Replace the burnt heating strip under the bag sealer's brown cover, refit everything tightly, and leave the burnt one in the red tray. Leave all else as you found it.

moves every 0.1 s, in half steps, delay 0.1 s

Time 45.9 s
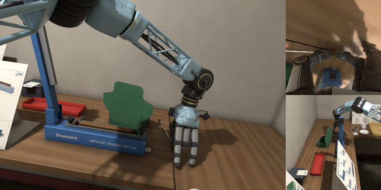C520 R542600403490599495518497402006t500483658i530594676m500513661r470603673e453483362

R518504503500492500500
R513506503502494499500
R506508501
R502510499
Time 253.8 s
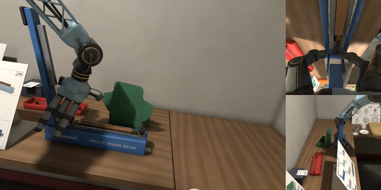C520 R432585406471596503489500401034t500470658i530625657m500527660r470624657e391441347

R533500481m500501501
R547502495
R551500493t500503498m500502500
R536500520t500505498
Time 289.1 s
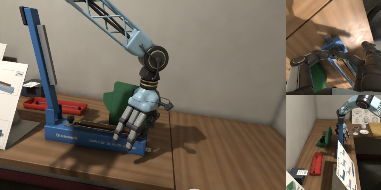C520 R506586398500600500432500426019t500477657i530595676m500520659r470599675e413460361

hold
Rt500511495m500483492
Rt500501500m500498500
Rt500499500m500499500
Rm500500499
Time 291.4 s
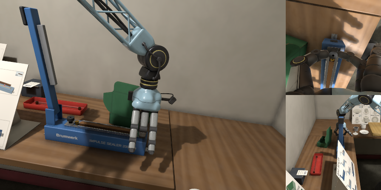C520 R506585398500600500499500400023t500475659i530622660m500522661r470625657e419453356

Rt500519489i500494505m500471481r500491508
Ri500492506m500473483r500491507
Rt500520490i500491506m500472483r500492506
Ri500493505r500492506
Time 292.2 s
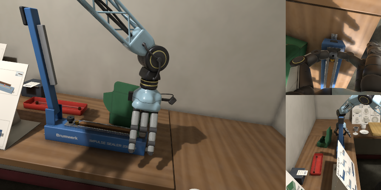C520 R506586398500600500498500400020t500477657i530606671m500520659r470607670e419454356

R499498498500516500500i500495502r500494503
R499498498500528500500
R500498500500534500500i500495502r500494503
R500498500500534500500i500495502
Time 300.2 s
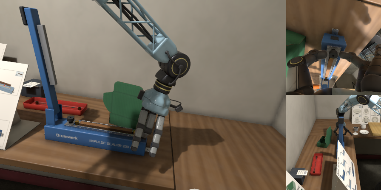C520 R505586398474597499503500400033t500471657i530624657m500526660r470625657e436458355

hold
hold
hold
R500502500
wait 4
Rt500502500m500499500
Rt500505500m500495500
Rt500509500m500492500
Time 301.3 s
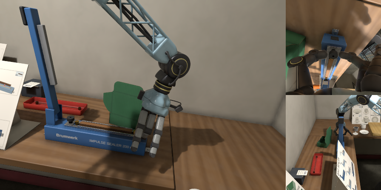C520 R505586398474597499503500400031t500471657i530624657m500526660r470625657e436458355

Rt500511500m500489500
Rt500501500i500499501m500497499r500499501
Rt500506496i500495504m500487492r500494505
Rt500513491i500493506m500475484r500493506
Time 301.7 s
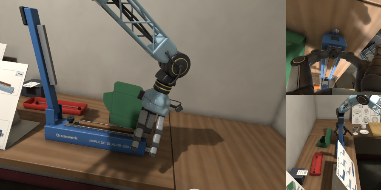C520 R505586398474597499503500400022t500476659i530624657m500522661r470625657e436458355

Rt500517489i500492506m500471481r500493506
R500498500i500492506m500473482r500492506
Rt500519490i500492506m500470482r500492506
Ri500492505r500492506
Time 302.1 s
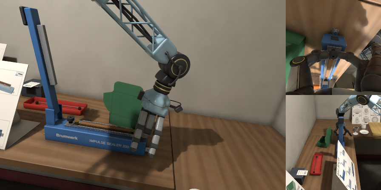C520 R505586398474596499503500400019t500477656i530615664m500520659r470615665e436458355

Ri500492505r500492505
Ri500492505r500492505
Ri500492505r500493504
Ri500492504r500492504
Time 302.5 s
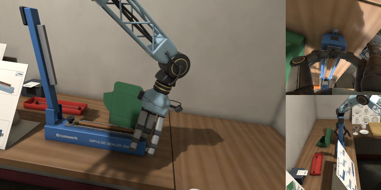C520 R505586398474596499503500400019t500478657i530605671m500520659r470606671e436458355

R500496500i500491504
Ri500493503r500494503
Rr500494503
hold
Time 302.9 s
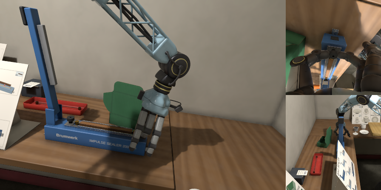C520 R505586398474596499503500400019t500478657i530596675m500520659r470598675e436458355

hold
R500496500500514500500
R500496500500526500500
R500496500500532500500
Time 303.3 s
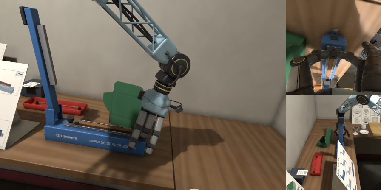C520 R505586398474596500497499400019t500478657i530595676m500520659r470595677e436458355

R500498500500532500500
R500498500499534498500
R500496500500532497500
R502498499502526499500
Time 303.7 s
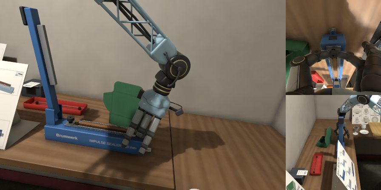C520 R505586398475597506475499403019t500478657i530595676m500520659r470595677e435457355

R504498499500518500500
R506498498500514500500
R504498499500512500500
R504498499500512500500
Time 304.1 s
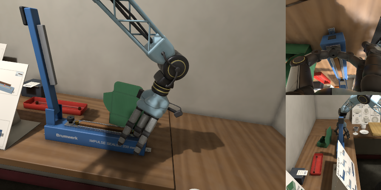C520 R505586398476597509464500407019t500478658i530595676m500520659r470595677e433456354

R504498499500514500500e493502503
R504498499500522500500
R506498498500530500500
R505498496500534500500
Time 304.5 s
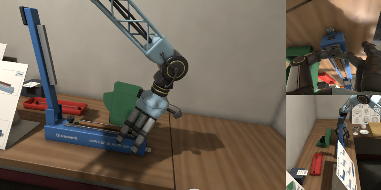C520 R505586398477597512453500412019t500478658i530595676m500520659r470595677e432456355

R502498499500532500500
R502498499500520500500
hold
hold
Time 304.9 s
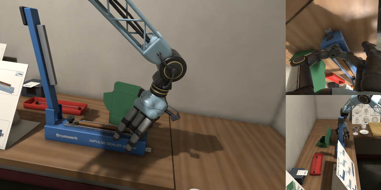C520 R505586398479596516439500421019t500477658i530595676m500520659r470595677e430454354

R500500500500500500500
hold
hold
hold
R500500500
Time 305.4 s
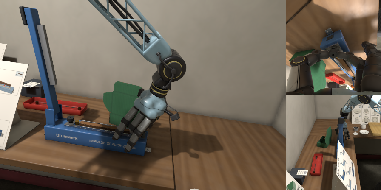C520 R504586399479596516439500421018t500478658i530595676m500519659r470595677e430454354

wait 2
Rt500519488m500472483
Rt500518489m500473484
Rt500509495m500486493
Rt500499500m500499500
hold
Rt500499500m500499500
Rm500499500
Rt500499500i500502499m500501500r500502499
Rt500495500i500505498m500505500r500505497
Rt500494500i500515492m500506500r500517491
Ri500517491m500506500r500517490
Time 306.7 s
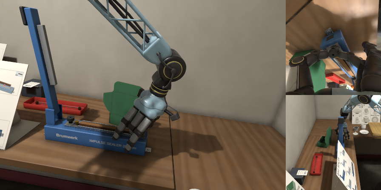C520 R504586399479596516439500421025t500474658i530597675m500522660r470596676e430454354

Rt500499500i500516490m500502500r500516490
Ri500514490r500514490
Ri500512491r500512491
R502492499r500508493
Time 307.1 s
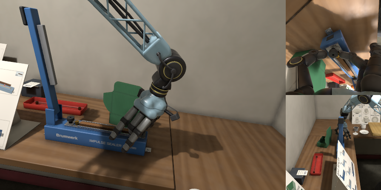C520 R504586399479596516439500421033t500471658i530616664m500527660r470616664e430454354

R505478496500502500500
R505466493t500496500i500501499m500504500r500502498
R502460496t500493500m500507500r500505496
R499448498499498498500t500490505m500510505r500505496
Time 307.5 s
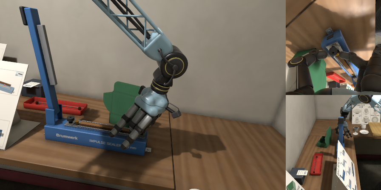C520 R505582398480597516438500421033t500471658i530624658m500527660r470620661e429452353

R497430497499496496500t500488510i500502498m500511510
R495432494504492489500t500487514m500511514
R490454488506484479500t500488514m500511513
R486476486507478474500t500488509m500511508
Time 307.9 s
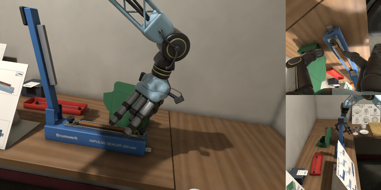C520 R505569397483597517441503420060t500458667i530623659m500541670r470624658e425445348

R485482484507476471500t500489505i500503497m500511504
R486482483509476470500t500492501e447458463
R486482483509478470500e452458459
R485484484507478471500
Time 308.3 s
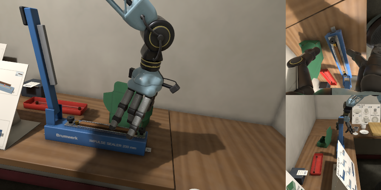C520 R502565394499598522457519412087t500444677i530622659m500554678r470623658e415435340

R487484484507478471500
R487484484509478470500
R486484486509476470500
R486484483509476470500
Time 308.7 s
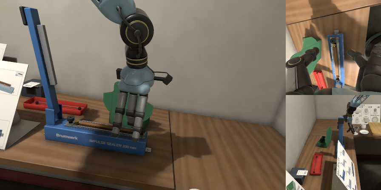C520 R500561391516594529478532408090t500442676i530622659m500555678r470623658e408426329

R487486484509478472500
R487488484508482475500
R491490486506484479500
R492490491506486482500
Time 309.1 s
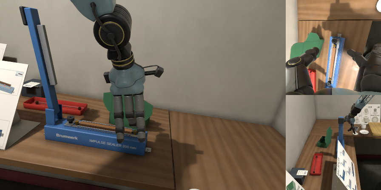C520 R498558388529588538500540408090t500442676i530622659m500555678r470623658e410417315

R494492492504488486500e534480450
R493498488502492490500e504490479
R491502492502492493500e473502509
R493496495504492492500e455506524
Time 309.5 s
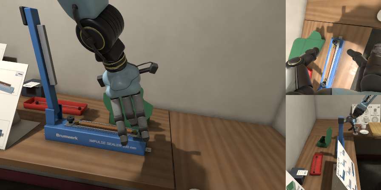C520 R497557386534583544512542410090t500442676i530622659m500555678r470623658e415413305

R499490498504494489500e452508523
R499492498502494490500e461506519
R497496497502494490500e469506515
R499494496504494492500
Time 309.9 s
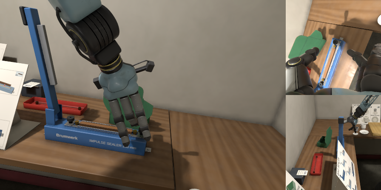C520 R495556385537580547519543412090t500442676i530622659m500555678r470623658e407414310

R497492493504490489500
R492492491505486483500
R491490489506484479500
R493488488508484478500
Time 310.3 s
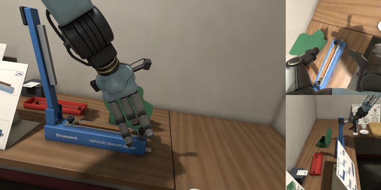C520 R495554384540576552529543415090t500442676i530622659m500555678r470623658e399416313

R496488488508484478500
R495492491508486481500
R494496492504490486500
R498498494502496493500
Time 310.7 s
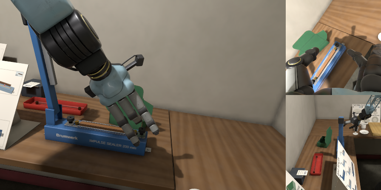C520 R493552382544566560545542421090t500442676i530622659m500555678r470623658e388421320

hold
hold
hold
hold
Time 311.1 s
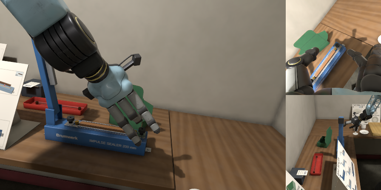C520 R493552381545565562548541422090t500442676i530622659m500555678r470623658e386422322

hold
hold
R500502500
hold
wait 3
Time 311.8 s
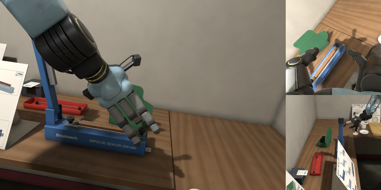C520 R493552381545565562548541422090t500442676i530622659m500555678r470623658e386422322

hold
hold
hold
hold
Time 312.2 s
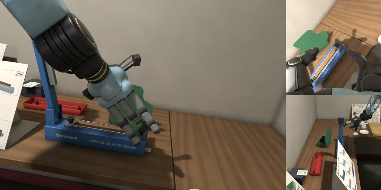C520 R493552381545565562548541422090t500442676i530622659m500555678r470623658e386422322

hold
hold
